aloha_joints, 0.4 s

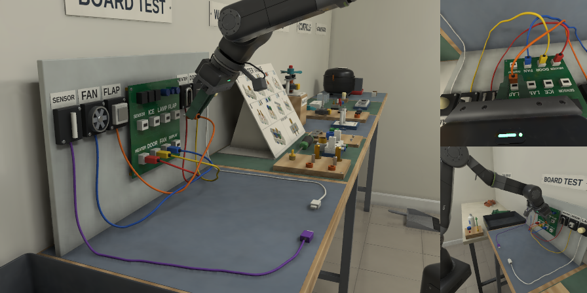R joints 45 34 74 3 37 -5, 483 -500 1075, 43 -38 -82, 66 75 0, 17. Torso joints 453. Camera 713 402 1230, -30 -92 -24, -95 30 1
[0.777, 0.586, 1.297, 0.044, 0.648, -0.081, 0.15, 0.453]

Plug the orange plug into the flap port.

[0.777, 0.585, 1.299, 0.043, 0.647, -0.080, 0.00, 0.453]
